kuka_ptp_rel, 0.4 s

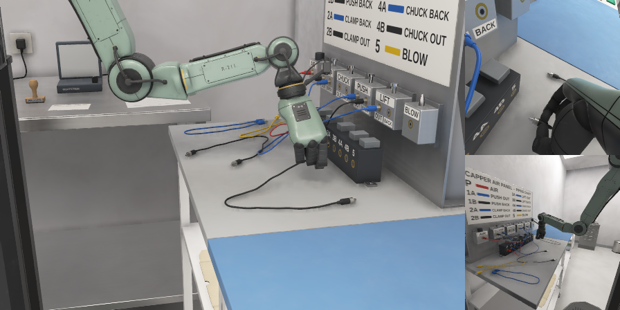R joints 11 16 89 -15 -91 80, 626 -136 41, 20 33 -92, 4 -94 -33, 0, tips 23 43 128, 25 67 130, 8 54 76, -14 52 68. Torso joints 764. Base. Camera 219 -1326 477, 17 93 -32, 98 -18 -1

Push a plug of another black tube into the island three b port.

PTP_REL {A1 -5.26, A2 2.23, A3 -3.87, A4 4.91, A5 -2.04, A6 11.96}
